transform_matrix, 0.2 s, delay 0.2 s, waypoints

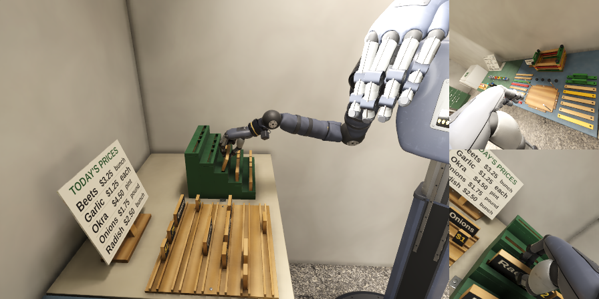R 214 -667 161, 19 -33 -93, 62 -69 37, 7, tips 15 36 124, 24 58 125, 7 58 126, -10 42 56, -22 42 51. L 505 -69 536, 0 0 -100, -100 0 0, 96, tips 15 12 123, 21 -106 124, 4 -106 125, -13 -107 122, -28 -104 102. Base. Camera 900 52 633, -62 -67 -41, -72 69 -3
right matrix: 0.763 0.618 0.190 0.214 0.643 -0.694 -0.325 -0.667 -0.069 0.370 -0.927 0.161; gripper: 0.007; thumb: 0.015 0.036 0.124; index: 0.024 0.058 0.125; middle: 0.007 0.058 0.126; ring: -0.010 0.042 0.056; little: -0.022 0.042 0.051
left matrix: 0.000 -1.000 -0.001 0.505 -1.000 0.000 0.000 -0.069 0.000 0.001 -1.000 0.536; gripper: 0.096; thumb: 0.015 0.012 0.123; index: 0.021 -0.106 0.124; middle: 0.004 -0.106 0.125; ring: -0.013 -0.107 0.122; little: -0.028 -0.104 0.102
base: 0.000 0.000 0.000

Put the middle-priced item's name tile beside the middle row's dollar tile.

right matrix: 0.761 0.626 0.172 0.217 0.646 -0.705 -0.294 -0.662 -0.063 0.334 -0.940 0.155; gripper: 0.000; thumb: 0.016 0.050 0.119; index: 0.023 0.051 0.123; middle: 0.006 0.050 0.122; little: -0.021 0.042 0.051
left matrix: 0.000 -1.000 0.000 0.505 -1.000 0.000 0.000 -0.068 0.000 0.000 -1.000 0.536
